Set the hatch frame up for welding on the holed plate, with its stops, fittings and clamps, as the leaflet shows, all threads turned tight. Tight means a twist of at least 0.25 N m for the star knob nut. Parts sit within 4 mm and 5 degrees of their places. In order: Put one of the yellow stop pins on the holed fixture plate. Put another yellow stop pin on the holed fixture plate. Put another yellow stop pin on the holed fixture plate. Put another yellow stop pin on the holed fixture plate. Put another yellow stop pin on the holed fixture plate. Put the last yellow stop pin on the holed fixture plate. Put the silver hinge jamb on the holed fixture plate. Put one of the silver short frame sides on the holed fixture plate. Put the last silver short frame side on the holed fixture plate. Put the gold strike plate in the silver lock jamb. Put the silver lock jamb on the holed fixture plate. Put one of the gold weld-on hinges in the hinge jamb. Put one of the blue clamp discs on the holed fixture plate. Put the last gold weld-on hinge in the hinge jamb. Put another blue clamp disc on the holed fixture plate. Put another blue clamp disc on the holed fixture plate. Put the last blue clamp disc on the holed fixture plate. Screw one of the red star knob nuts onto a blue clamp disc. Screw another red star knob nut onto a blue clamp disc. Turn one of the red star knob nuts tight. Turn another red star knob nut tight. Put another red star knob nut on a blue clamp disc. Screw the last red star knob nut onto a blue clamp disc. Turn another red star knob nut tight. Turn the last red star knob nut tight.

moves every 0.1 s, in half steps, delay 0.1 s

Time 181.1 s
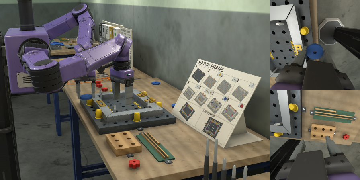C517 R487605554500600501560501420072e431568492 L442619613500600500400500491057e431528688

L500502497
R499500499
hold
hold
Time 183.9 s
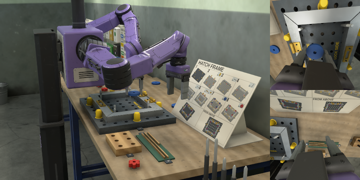C517 R545604569500600500556500417072e487562510 L499619627500600500400500491057e487529703

R637488504500524500500 L583490440
R660496508501526499500 L584494438
R661510509500528497500 L570504449
R650522509500526497500 L548514464
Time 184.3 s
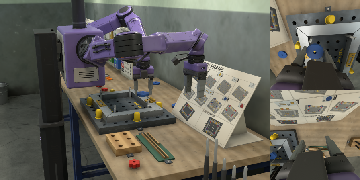C517 R566603569498600500544501410072e500540520 L511618618499600500400499491057e489533693

R619532507500520497500 L528522480
R586536505500514497500 L513526491
R551528502 L504520496
hold
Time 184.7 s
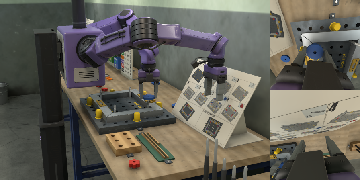C517 R581607570499600500536500407072e509535529 L515621616500600500400500491057e490535690

hold
R501502499500502497500
Re499506496
hold
